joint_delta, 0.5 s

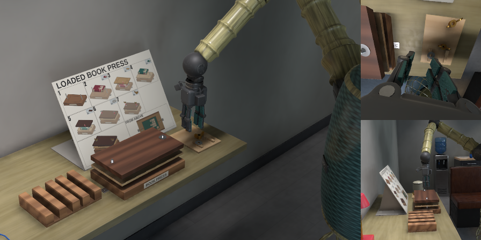R joints 157 51 -1 122 -68 -49 -91, 567 -454 116, 0 1 -100, -84 -55 0, 40. Torso joints 616. Camera 629 1368 1139, -1 -87 -49, -100 0 3

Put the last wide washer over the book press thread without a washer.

R495537455517430525420500
